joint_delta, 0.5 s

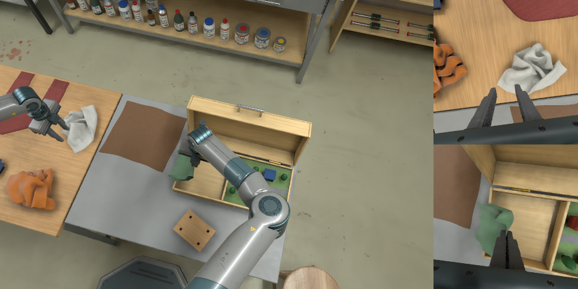R joints 76 31 -97 84 -96 68 -126, 657 -151 108, 0 14 -99, -1 -99 -14, 3. L joints 79 52 -98 85 -95 72 -56, 639 409 129, 0 0 -100, 100 0 0, 43. Torso joints 840. Base. Camera 268 -339 1265, 39 10 -92, 25 -97 0

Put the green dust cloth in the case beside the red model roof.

R438569535463553424361499 B500500500
